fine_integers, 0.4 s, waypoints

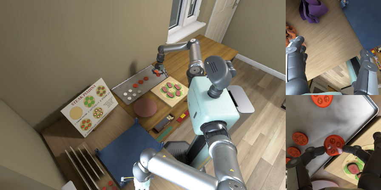R 257 -693 81, 4 -1 -100, -99 12 -4, 37, tips 0 -27 129, 23 91 137, 0 27 130, -23 92 137. L 450 367 296, 0 0 -100, 0 -100 0, 126, tips 0 76 145, 23 -74 147, 0 -74 147, -23 -74 147. Base. Camera 457 542 1216, -2 -64 -77, -100 3 1
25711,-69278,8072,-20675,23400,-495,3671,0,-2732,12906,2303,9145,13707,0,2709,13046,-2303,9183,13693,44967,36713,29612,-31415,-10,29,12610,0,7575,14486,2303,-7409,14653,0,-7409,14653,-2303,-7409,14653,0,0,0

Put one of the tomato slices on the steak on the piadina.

17890,-62079,8072,-20620,23304,-473,2221,0,-2607,12875,2303,9300,13692,0,2415,12920,-2303,9191,13685,45020,36744,29569,-31418,-20,16,12610,0,7575,14485,2303,-7410,14652,0,-7410,14652,-2303,-7410,14652,35,29,1
